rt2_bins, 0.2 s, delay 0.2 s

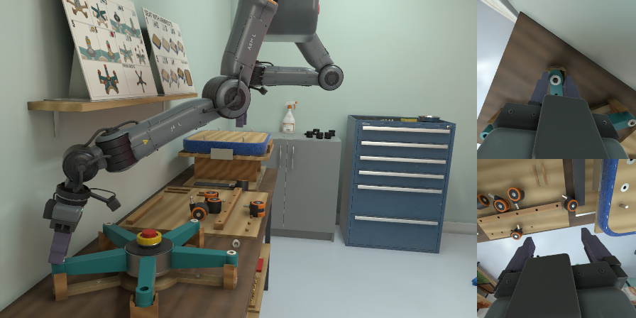R 170 -330 312, 0 0 -100, 0 -100 0, 94. L 451 507 97, 25 9 -97, 36 -93 0, 32. Base. Camera -43 1246 474, 14 -97 -19, -99 -14 3

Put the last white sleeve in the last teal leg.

0 128 128 128 128 128 128 0 111 118 148 144 132 93 157 128 128 128
